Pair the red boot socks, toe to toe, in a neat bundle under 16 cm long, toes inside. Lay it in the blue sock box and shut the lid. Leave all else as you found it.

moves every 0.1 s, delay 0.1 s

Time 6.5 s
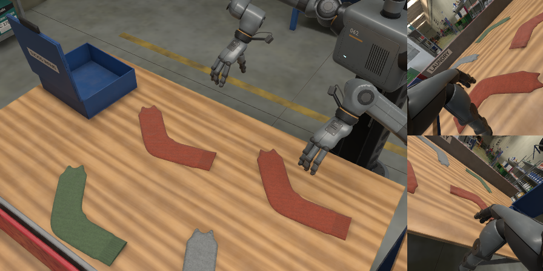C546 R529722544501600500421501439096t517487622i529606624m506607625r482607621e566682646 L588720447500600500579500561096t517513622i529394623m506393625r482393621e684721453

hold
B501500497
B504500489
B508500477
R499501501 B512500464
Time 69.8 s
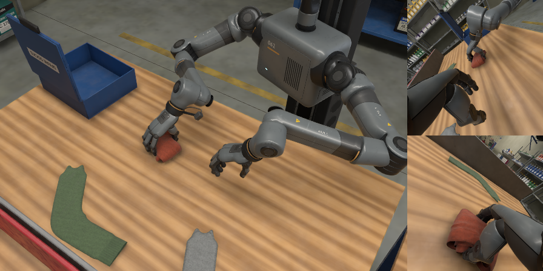C546 R468752485500600500415500447061t517510623i527584625m506589624r484585621e484725587 L523726439500600500589500454050t517486623i527420625m506420624r484420621e630700428

Rt500511500i499488500m500488500r501488500
Rt500509500i499493500m500488500r501489500
Rt500503500i500495500m500489500r500495500
Rt500505499i500497500m500495500r500497500
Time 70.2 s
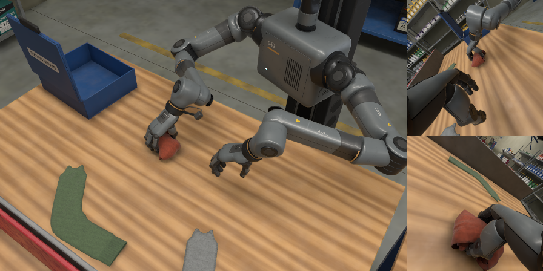C546 R469752485500600500415500447036t516520624i526570625m506574624r485570621e484725587 L523726439500600500589500454050t517486623i527420625m506420624r484420621e630700428

R499503500t501506499i500497500m500496500
hold
hold
Rt501514497i499492498m500496499r501494500
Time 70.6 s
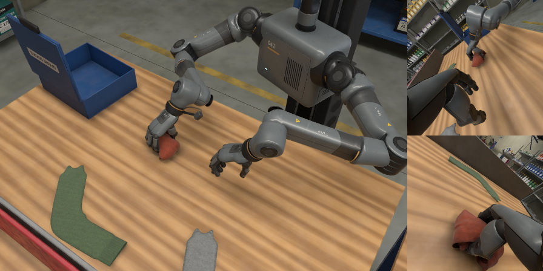C546 R468752485500600500415500447028t517523624i525568625m506567625r486567621e484725587 L523726439500600500589500454050t517486623i527420625m506420624r484420621e630700428

Rt503526493i499485496m500493498
Rt503528491i499484495m500492497r500495500
Rt502517494i499490497m500495498r500496500
Rt501509498i499494499m500497500r500496500
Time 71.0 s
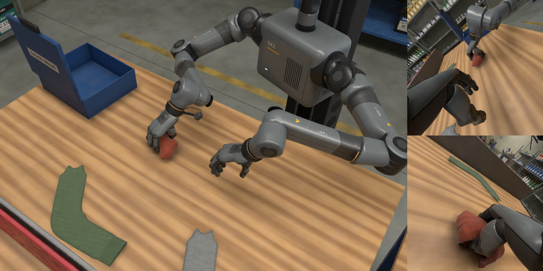C546 R468752485500600500415500447010t517535621i525561623m506562623r486562621e484725587 L523726439500600500589500454050t517486623i527420625m506420624r484420621e630700428

Rt501504499i500496499m500498500
Rt500503500i500497500r500497500
Rt500502500m500498500r500497500
Rt500501500i500498500m500499500
Rt500501500
Rt500500501m500499500r500498499
Ri500499500
hold
R501502501i500498500r500498500
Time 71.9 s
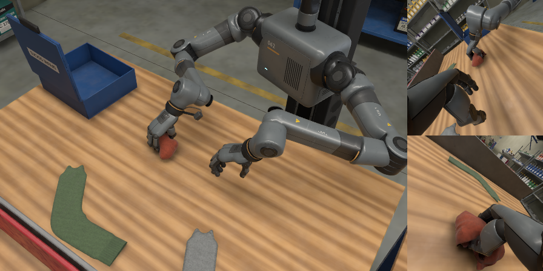C546 R468752485500600500415500448015t517531624i525562625m506562624r487557621e484725587 L523726439500600500589500454050t517486623i527420625m506420624r484420621e630700428

R501496501i500497500
R500488501r500497500
R499481501t500502499m500498500
R499478501i500497499
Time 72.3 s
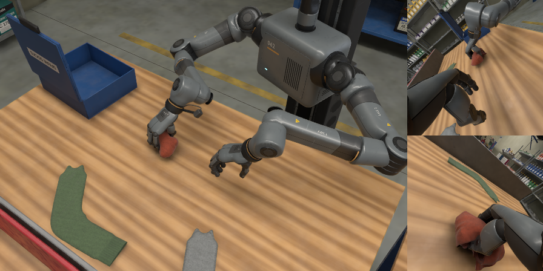C546 R468748485500600500415500448017t517528624i525562625m506561624r487556621e484724587 L523726439500600500589500454050t517486623i527420625m506420624r484420621e630700428

R497471503
R495465505
R495463506
R495466505
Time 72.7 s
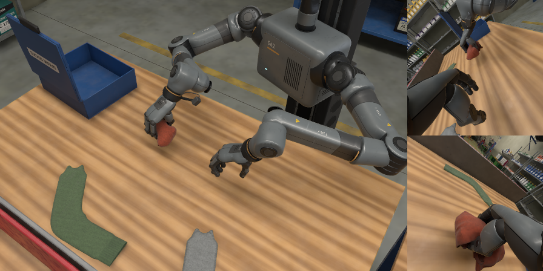C546 R467735486500600500415500448016t517528624i525560625m506560624r487555621e482720586 L523726439500600500589500454050t517486623i527420625m506420624r484420621e630700428

R497480503
R499493501
hold
hold
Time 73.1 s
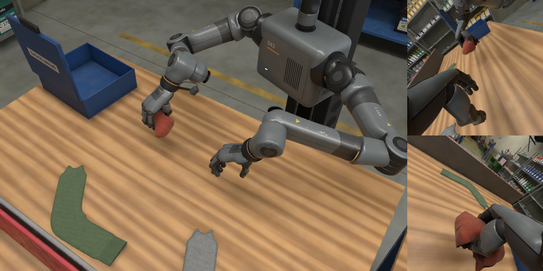C546 R466728488500600500415500448016t517528624i525560625m506560624r487555621e480717585 L523726439500600500589500454050t517486623i527420625m506420624r484420621e630700428

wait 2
R493493508
R484485517e496491516
R476479527
R471476533
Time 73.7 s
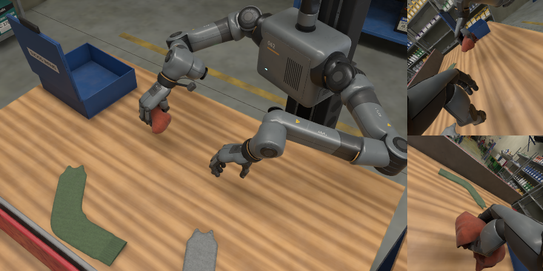C546 R462725491500600500415500448016t517528624i525560625m506560624r487555621e480715588 L523726439500600500589500454050t517486623i527420625m506420624r484420621e630700428

R467481536500499500500
R465488538
R464494539500499500500
R464498540500498500500
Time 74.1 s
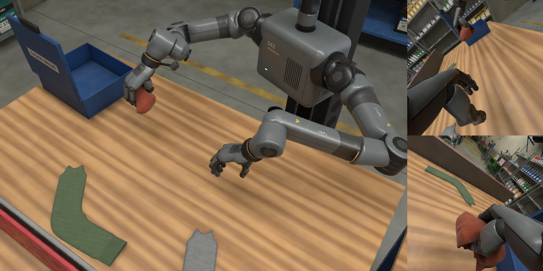C546 R448717506500600500415500447016t517528624i525560625m506560624r487555621e480711601 L523726439500600500589500454050t517486623i527420625m506420624r484420621e630700428

R464500540501498500500
R464500540
R464500539500499500500e508492525
R464500539500498500500
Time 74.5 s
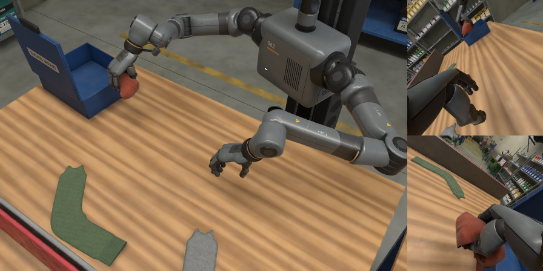C546 R433717524500600500417500445016t517528624i525560625m506560624r487555621e483709614 L523726439500600500589500454050t517486623i527420625m506420624r484420621e630700428

R464500539
R464500539500498501500
R463500539
R464500540500498500500
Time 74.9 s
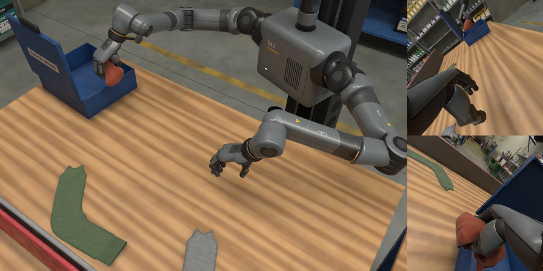C546 R417717541500600500418500442016t517528624i525560625m506560624r487555621e486707622 L523726439500600500589500454050t517486623i527420625m506420624r484420621e630700428

R464499540
R464500539501499500500
R464502538501498500500
R466507537
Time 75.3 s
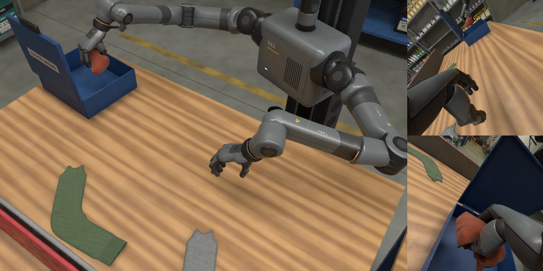C546 R400717559500600500420500440016t517528624i525560625m506560624r487555621e486704623 L523726439500600500589500454050t517486623i527420625m506420624r484420621e630700428

R472520531500499501500
R479534523500499501500
R488544513
R496546504
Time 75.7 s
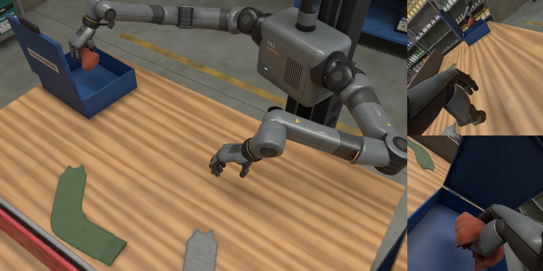C546 R388725573500600500421500439016t517528624i525560625m506560624r487555621e485705620 L523726439500600500589500454050t517486623i527420625m506420624r484420621e630700428

R500543500
R501536500
R501528500
R501520500i500499500
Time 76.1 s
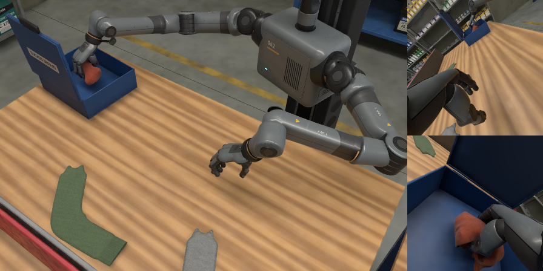C546 R387744574500600500421500439016t517528624i525560625m506560624r487555621e487712621 L523726439500600500589500454050t517486623i527420625m506420624r484420621e630700428

R500511499t500496500i501506501m500507501r499508501
Rt500484501i502520502m500517502r498521502
Rt500477500i502525500m500527500r497531500
Rt500479499i502522499r498523499
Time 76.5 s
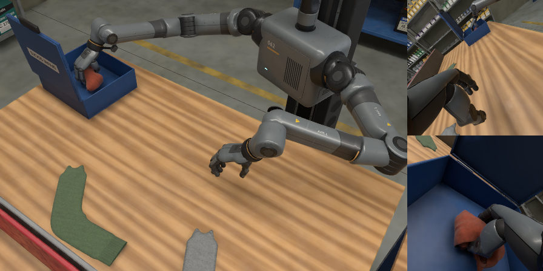C546 R387750574500600500421500439030t517522624i525569626m506568625r486565623e488714621 L523726439500600500589500454050t517486623i527420625m506420624r484420621e630700428

Rt500489499m500514499
Rr499507499
hold
R500498501
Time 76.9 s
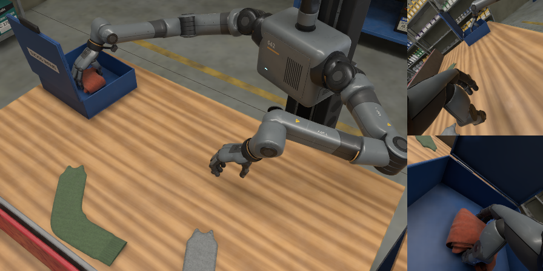C546 R387749574500600500421500439071t517503624i528591625m506590625r484588622e488714621 L523726439500600500589500454050t517486623i527420625m506420624r484420621e630700428

R500487501
R500474500
R501464499
R501458499t500501500i500499500m500499500r500499500e495482500
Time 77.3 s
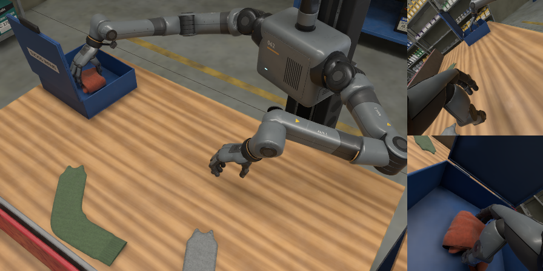C546 R387744574500600500421500439072t517502624i528591625m506591625r483591621e487712621 L523726439500600500589500454050t517486623i527420625m506420624r484420621e630700428

R501455501499499500500t500505500r500495500e495480500
R501456502498498502500t500502500m500498500r500499500e497482502
R503456504495496505500t500502500m500499500r500496500
R505455506491494508500t500511500i500494500m500496499r500496500
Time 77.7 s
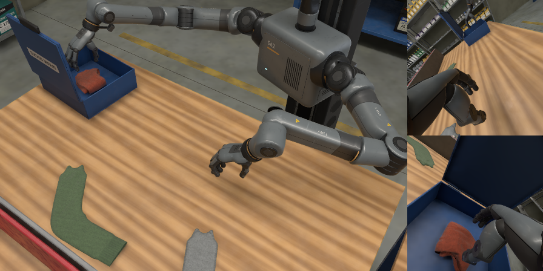C546 R387725574498600499422498438068t517505624i528590625m506590625r484588621e486704621 L523726439500600500589500454050t517486623i527420625m506420624r484420621e630700428

R507458508489493510500t500501500i500499500m500498500r500499500
R507461508489493511500t500503500i500496500m500495500r500495500
R506463508489493512500t500503500i500497500m500495500
R506465508489493511500t500503500i499494500m500495500
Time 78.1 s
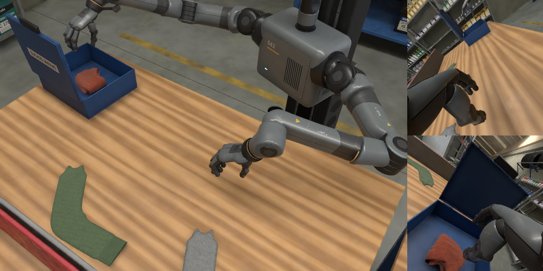C546 R389706577485597483430477432061t517509624i527587625m506586625r484585621e489702628 L523726439500600500589500454050t517486623i527420625m506420624r484420621e630700428

R505472506491494508500t500503500m500495500r500495500
R503480504493495506500t500503500i500496500m500495500
R501490502t500503500i500495500
R500497501499499501500t500509499i500494499
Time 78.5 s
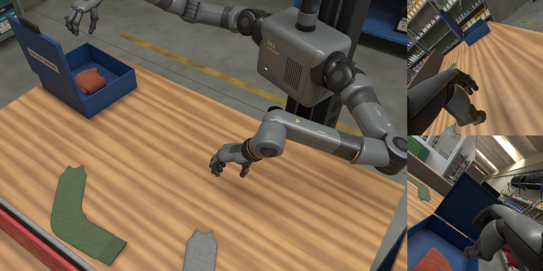C546 R391693579473591468441459431050t517514624i527581625m506580625r485579621e491704631 L523726439500600500589500454050t517486623i527420625m506420624r484420621e630700428

Rt500501500i500498500
hold
R500499499500501500500t499500500i500499500m500497500r500498500
R495490493498502502500t500505500i500497500m500499500
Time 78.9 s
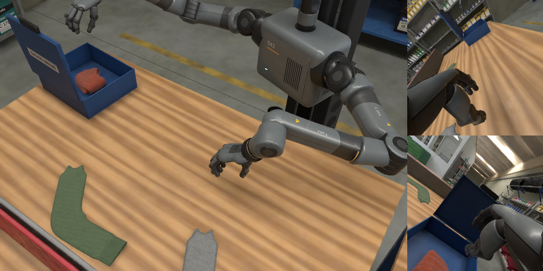C546 R391693579473591467442458431045t517517624i526577625m506578625r485578621e491704631 L523726439500600500589500454050t517486623i527420625m506420624r484420621e630700428

R490480486496504504500t500502500i500498500m500498500
R485470479495506505500t500505499i500496499m500498499
R481463475494507507500t500499500i500500499m500499500
R479459473493508508500t500498500i500501500
